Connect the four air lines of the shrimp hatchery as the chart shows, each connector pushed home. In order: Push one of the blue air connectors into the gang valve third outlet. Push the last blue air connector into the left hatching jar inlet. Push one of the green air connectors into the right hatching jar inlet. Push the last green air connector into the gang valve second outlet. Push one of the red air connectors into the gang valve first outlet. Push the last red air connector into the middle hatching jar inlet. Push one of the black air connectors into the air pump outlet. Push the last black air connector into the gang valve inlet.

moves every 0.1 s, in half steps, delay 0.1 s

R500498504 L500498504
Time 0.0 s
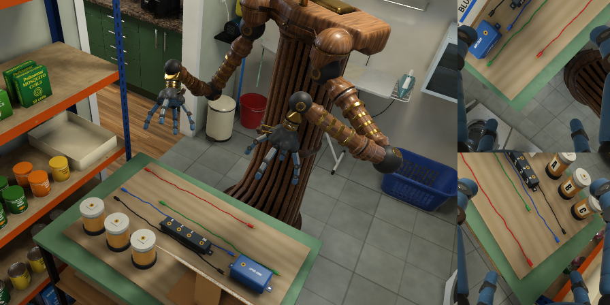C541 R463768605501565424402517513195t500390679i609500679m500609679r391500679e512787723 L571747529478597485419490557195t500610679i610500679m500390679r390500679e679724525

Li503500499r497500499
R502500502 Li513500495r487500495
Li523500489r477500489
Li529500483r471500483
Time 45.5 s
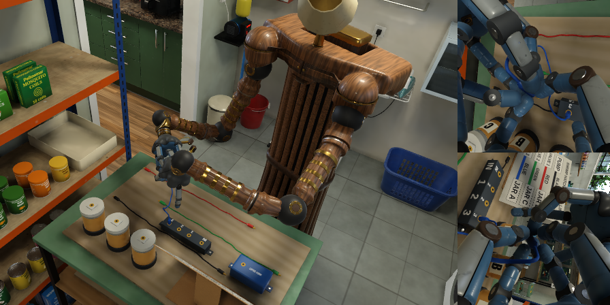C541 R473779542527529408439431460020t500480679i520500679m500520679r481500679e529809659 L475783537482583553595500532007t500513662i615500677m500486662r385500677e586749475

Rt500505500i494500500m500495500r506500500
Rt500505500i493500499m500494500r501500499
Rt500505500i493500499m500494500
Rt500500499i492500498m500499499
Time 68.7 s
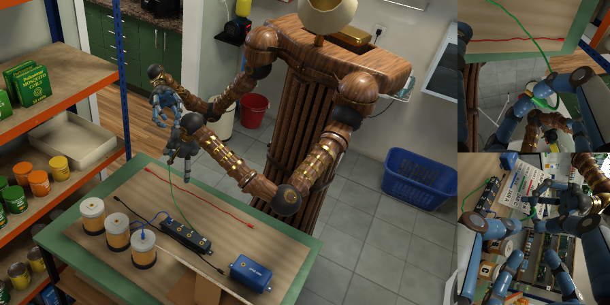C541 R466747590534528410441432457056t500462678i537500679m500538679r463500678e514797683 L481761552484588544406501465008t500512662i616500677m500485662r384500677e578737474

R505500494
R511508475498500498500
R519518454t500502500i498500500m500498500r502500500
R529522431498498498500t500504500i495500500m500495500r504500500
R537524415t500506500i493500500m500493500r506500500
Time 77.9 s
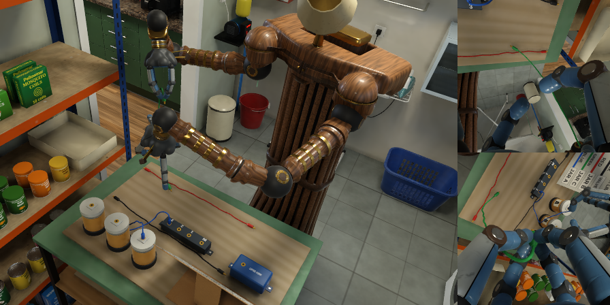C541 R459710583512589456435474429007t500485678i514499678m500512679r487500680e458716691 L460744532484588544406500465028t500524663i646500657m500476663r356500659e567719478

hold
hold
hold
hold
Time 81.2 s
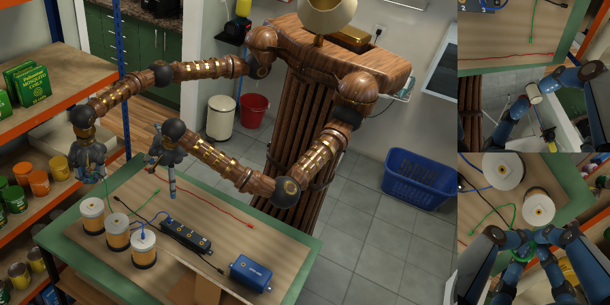C541 R400769511497600503413496550007t500486678i514500678m500512679r487500680e458700599 L468751527484588544406500465028t500524663i646500657m500476663r356500659e575725473

R488572501502510504500
R498556504
R504530502
Rt500523484i467500476m500465474r537500472
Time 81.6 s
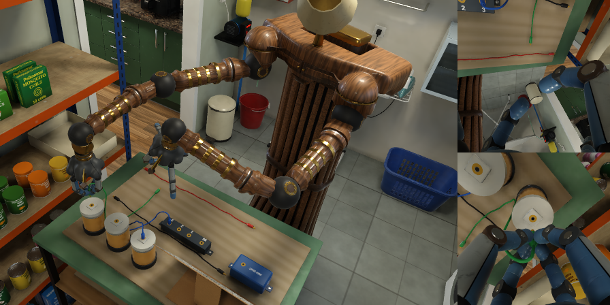C541 R397782511496600504416494554007t500486678i514500678m500512679r487500680e459707596 L468751527484588544406500465028t500524663i646500657m500476663r356500659e575725473

Rt500521487i470500480m500469478r534500476
Rt500518489i474500483m500472481r530500479
hold
hold
L504496498
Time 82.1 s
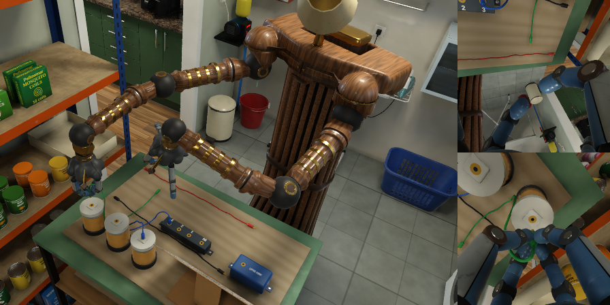C541 R397782511495600503416494554007t500485678i514499678m500512679r487500680e459707597 L468751527484588544406500465028t500524663i646500657m500476663r356500659e575725473

R504498502 L506496499
hold
hold
hold
R506512503
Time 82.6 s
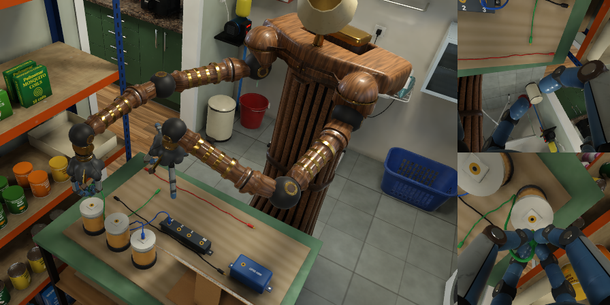C541 R397782511495600503416494554007t500485678i514499678m500512679r487500680e459707596 L468751527484588544406500465028t500524663i646500657m500476663r356500659e575725473

R504528504
R504536504
R504534502
R504526502
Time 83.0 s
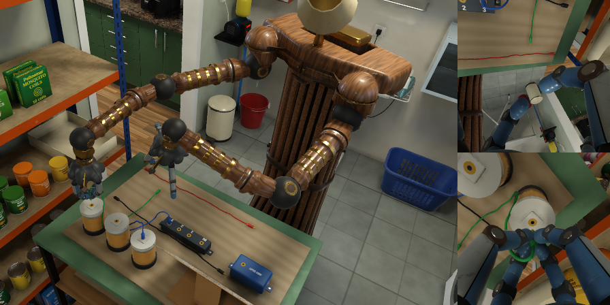C541 R397789511495600504416494554007t500485678i514499678m500512679r487500680e460712596 L468751527484588544406500465028t500524663i646500657m500476663r356500659e575725473

R506520503e510506477
R506514503e510504479
R504508502t500520488i472501481m500470480r532500478
R504508502t500519488i474501482m500472481r531500479
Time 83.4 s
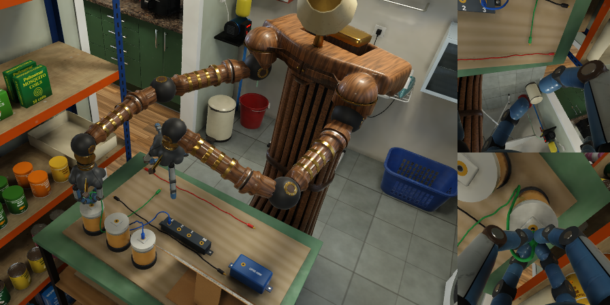C541 R397793512495600504416494553007t500485678i514499678m500512679r487500680e460713596 L468751527484588544406500465028t500524663i646500657m500476663r356500659e575725473

R506508501r530500479
R506504501i474500483
Rt500521487i471500480m500469478r534500476
Rt500523484i468500476m500465474r537500472
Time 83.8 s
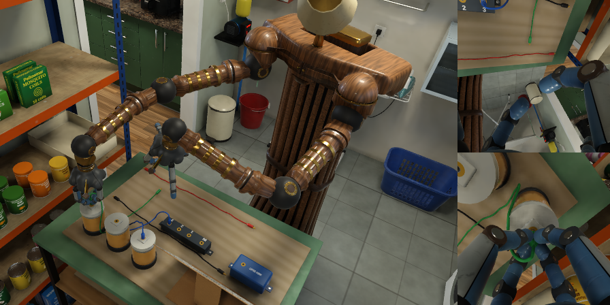C541 R397795512495600503416494554007t500486678i514500678m500512679r487500680e460713595 L468751527484588544406500465028t500524663i646500657m500476663r356500659e575725473

Rt500526483i465500473m500462471r540500469
hold
R506504503t500525483
R506508503
R506514503
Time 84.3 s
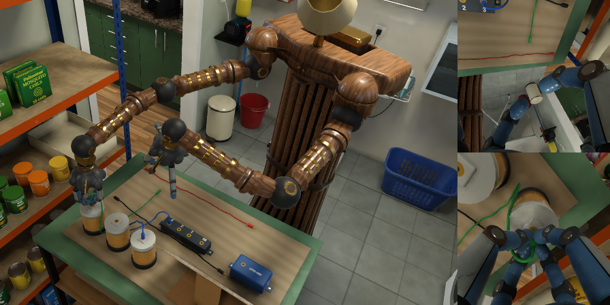C541 R397795512495600503416494554007t500486678i513500678m500512679r487500680e460714595 L468751527484588544406500465028t500524663i646500657m500476663r356500659e575725473

R506516501
R506522501
R506528503
R504524502
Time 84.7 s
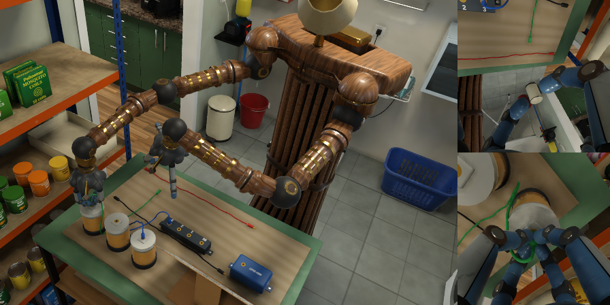C541 R397797511495600503416494554007t500486678i513500678m500512679r487500680e461715595 L468750527484588544406500465028t500524663i646500657m500476663r356500659e575725473

hold
R504512502
R506502503
R506496503
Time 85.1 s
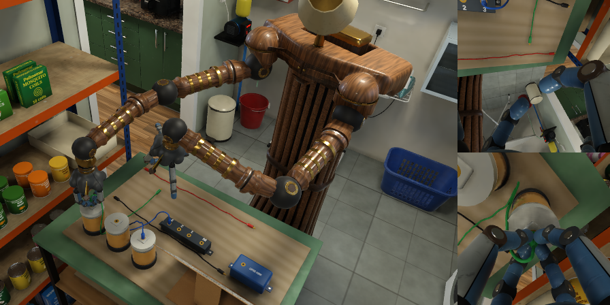C541 R397797511495600504416494554007t500486678i513500678m500512679r487500680e461715594 L468751527484588544406500465028t500524663i646500657m500476663r356500659e575725473

R506492503
hold
Rt500520487i471500480m500469478r534500476
hold
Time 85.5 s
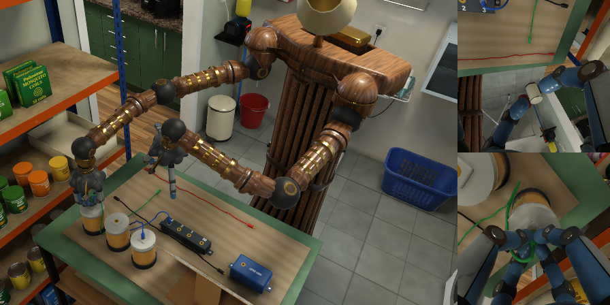C541 R397797511495600504416494554007t500486678i514500678m500512679r487500680e460715595 L468751527484588544406500465028t500524663i646500657m500476663r356500659e575725473

Rt500523484i468500476m500466474r537500472
Rt500519488i473500482m500472481r530500479 L504500500500498500500
R506494503t500507497i490500495m500490495r511500494 L501510508499486492500
R506496503t500499500i501500500m500501500r499500500 L498522518499474486500
R504498502t500499500i501500500m500501500r499500500 L498530524498468482500
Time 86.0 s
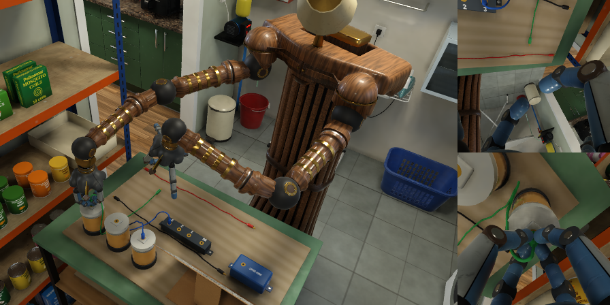C541 R397797511495600503416494554009t500485679i514500678m500513679r486500680e460715596 L467752528484589543409504458028t500524663i646500657m500476663r356500659e574726474

Rt500499499i501500499m500501499r499500499 L495532526498464482500e482498514
Rt500498499i502500499m500502499r498500499 L495532526498462482500
Rt500495499i505500499m500507499r494500499 L496532524496464481500
Rt500488500i513501500m500513500r487500499 L496532524496464483500
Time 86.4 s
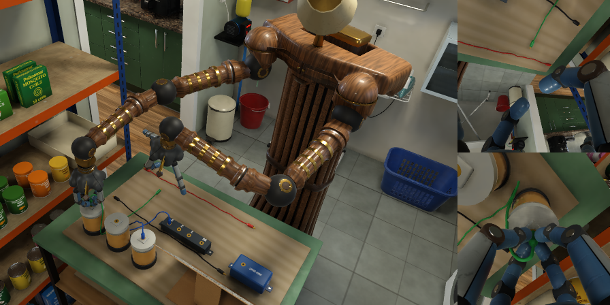C541 R397797512495600503416494554014t500482678i517499678m500515678r484500680e460715595 L466760533486592538426516435028t500524663i646500657m500476663r356500659e570726477

R506494501t500490500i510501501 L496532524496462483500
R506474501t500495501r493500500 L498532524496462483500
R506454503i502500501 L497530526497462486500
R506438503 L495530526495462485500e480500522
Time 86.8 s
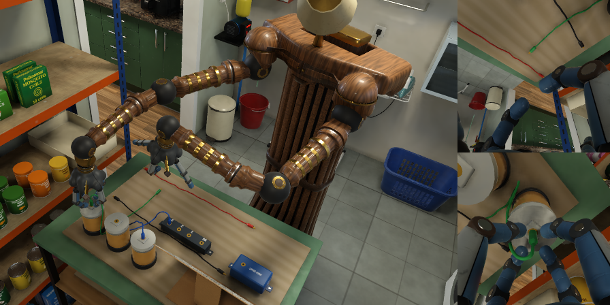C541 R396793511495600503416494553036t500471679i527500678m500527679r472500679e459712596 L464768539489594531451522416028t500524663i646500657m500476663r356500659e566728481

R508428501 L496532524495462485500
R512414499500498498500e503456488 L496530524495462487500
R516412502498494496500t500498500i503500500m500503500r497500500 L496532524495462487500e479508526
R520432502497482492500t500492500i508500500m500508500r492500500e505474486 L495530526495462487500e479502530
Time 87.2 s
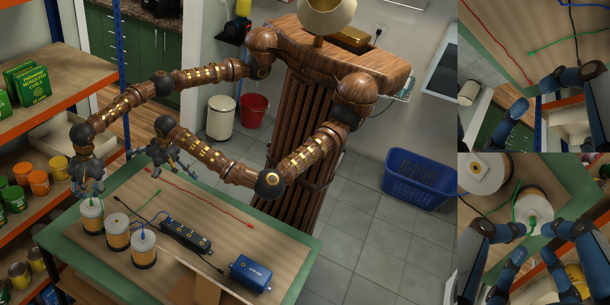C541 R398777512495600503415494552037t500472679i528500679m500528679r472500679e458702599 L462776544491596525481523405028t500524663i646500657m500476663r356500659e562729486

R524460502495468485500t500491500i510500500m500509500r490500500 L496530524495462489500e481502528
R528486503494462481500i507500500m500507500 L497536526495462489500
R528486501494460481500r496500500 L494532523493460489500
R532486501492460483500 L495532526493460491500
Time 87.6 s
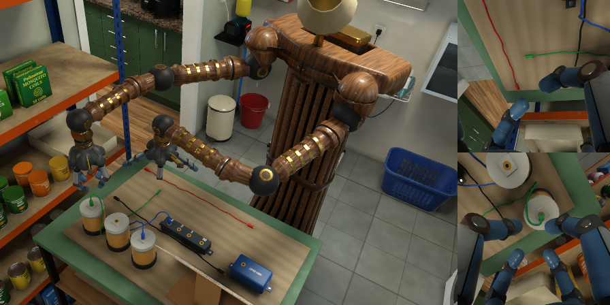C541 R402769512506600499405506530054t500463679i537500679m500537679r463500679e457702599 L460783549493598519513520403028t500524663i646500657m500476663r356500659e558730492

R532486501490462485500 L498532524493460491500
R532484503488462485500 L498530524493460491500
R532484501488462485500 L495530526495462493500
R530486503488462485500 L496532524492462495500e481506532
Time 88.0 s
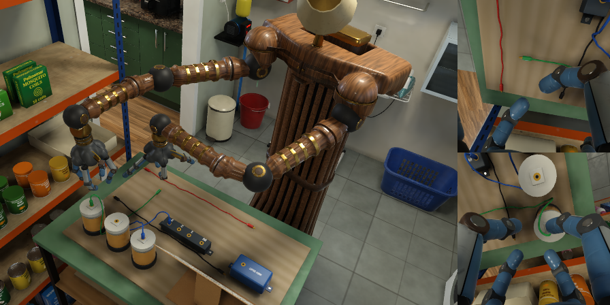C541 R409766512519598494402519499055t500462679i537500679m500537679r462500679e457703601 L459791554496599513544513411028t500524663i646500657m500476663r356500659e554733499

R532486501486462484500 L496532524493460493500e480504536
R532486501483464486500 L496530524492460495500e480506538
R530484501481464486500 L495532526492460495500
R530486503481464486500 L496534522492460495500
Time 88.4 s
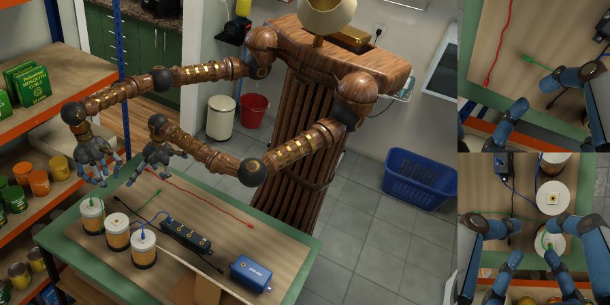C541 R415763512532594490409527468055t500462679i537500679m500537679r462500679e456705602 L457798560498600506570506429028t500524663i646500657m500476663r356500659e550734507

R532486501479464486500 L498536520492462497500
R532486501479466488500e505502488 L498542518494468499500
R532486501477466488500 L498548516496478500500
R532484501475466487500 L501550510498490500500
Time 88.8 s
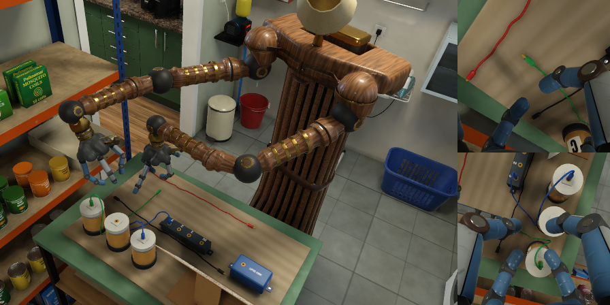C541 R421760512544589486425528440055t500462679i537500679m500538679r462500679e456707604 L455808564500600501587501451028t500524663i646500657m500476663r356500659e547739514

R532486501475468489500 L502546504
R530486501475468489500 L502526502500500502500e497504512
R532486503473468489500 L504506500
R534486504471470491500
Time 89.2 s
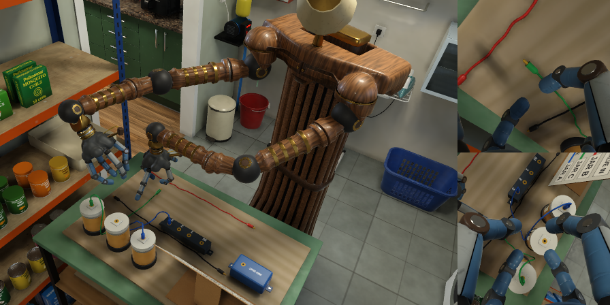C541 R428757512556581482446519418055t500462679i537500679m500538679r462500679e455710606 L455816565500600500588500453028t500524663i646500657m500476663r356500659e547741516

R532486503471470491500
R530484501471470491500
R532486499469472491500
R532486501469472491500
